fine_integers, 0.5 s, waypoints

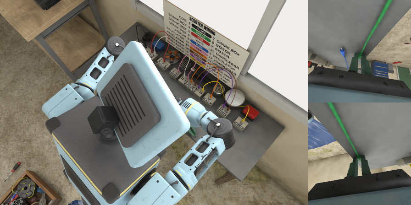R 396 -128 16, 0 -65 -76, 100 -1 0, 11. L 398 253 16, 1 66 -75, -100 1 0, 10. Base. Camera 84 -299 1189, 23 35 -91, 70 -71 -10
39567,-12849,1562,18197,18061,-6700,1103,39779,25263,1562,-17941,18124,6740,1001,0,0,0

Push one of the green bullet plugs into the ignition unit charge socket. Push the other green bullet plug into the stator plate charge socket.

39599,-12485,2393,18820,17847,-6123,0,39729,24945,2241,-18559,17949,6209,0,3,13,0
